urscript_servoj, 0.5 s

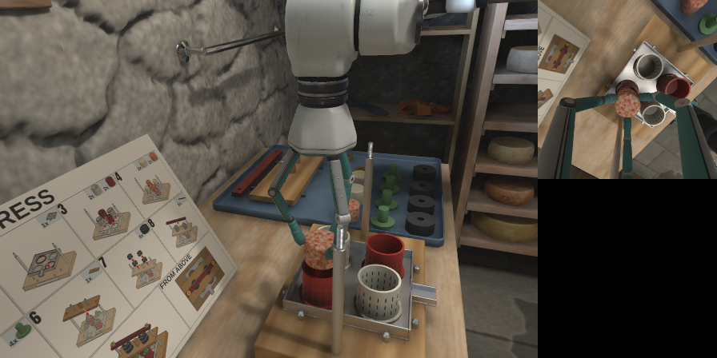R joints 92 23 -96 110 88 -85 -96, 512 24 142, 0 0 -100, -100 -7 0, 45, tips 0 -29 199, 26 15 199, -25 15 199. Torso joints 381. Base. Camera 432 450 453, 31 -85 -43, -95 -31 -6
servoj([1.6005, 0.4008, -1.6716, 1.9285, 1.5362, -1.4792, -1.6831])
rq_move(189)
set_thumb([0.000, -0.029, 0.199])
set_index([0.026, 0.015, 0.199])
set_middle([-0.025, 0.015, 0.199])
set_torso([0.381])
set_base([0.000, 0.000, 0.0000])

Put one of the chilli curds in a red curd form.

servoj([1.5714, 0.3988, -1.7084, 1.9232, 1.4950, -1.4432, -1.6814])
rq_move(210)
set_thumb([0.000, -0.023, 0.198])
set_index([0.018, 0.011, 0.197])
set_middle([-0.017, 0.010, 0.197])
set_base([0.000, 0.000, 0.0001])
